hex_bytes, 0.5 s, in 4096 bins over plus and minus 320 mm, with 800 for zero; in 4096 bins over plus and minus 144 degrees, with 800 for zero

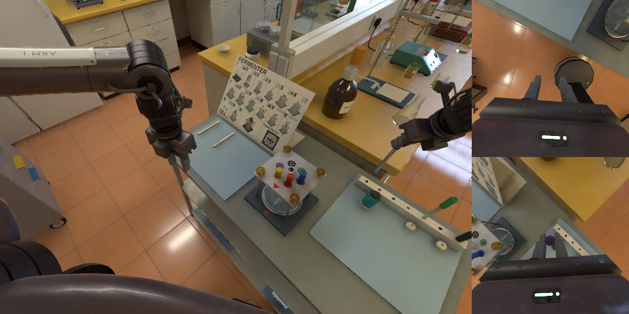R 458 448 413, -1 90 43, 100 0 4, 16. L -156 478 363, 0 100 0, 88 0 -47, 37. Base. Camera 750, 0 78 63, 100 0 0

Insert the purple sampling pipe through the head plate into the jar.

89447476A8237FA7B9FEE8017FD801800800800A8C800800800
